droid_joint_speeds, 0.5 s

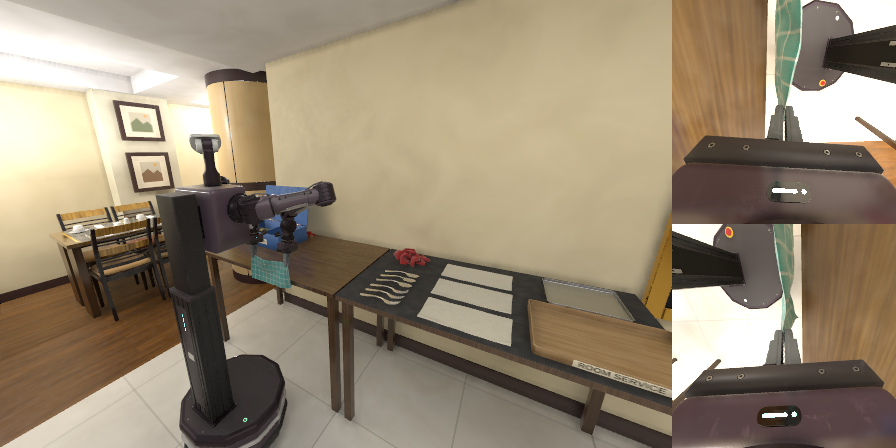R joints 105 47 -121 132 -67 3 82, 299 -161 105, -14 4 -99, 99 -1 -14, 2. L joints 103 33 -118 128 -65 4 91, 302 102 104, -14 -3 -99, -99 1 14, 2. Torso joints 747. Base. Camera -591 -1067 656, 81 53 -26, 54 -84 -3

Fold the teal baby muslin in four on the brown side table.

[-0.01, -0.01, 0.00, -0.02, 0.00, 0.00, 0.00, 1.00, 0.00, 0.00, 0.00, -0.01, 0.00, 0.00, -0.01, 1.00, 0.000, 0.000, 0.000, 0.000]
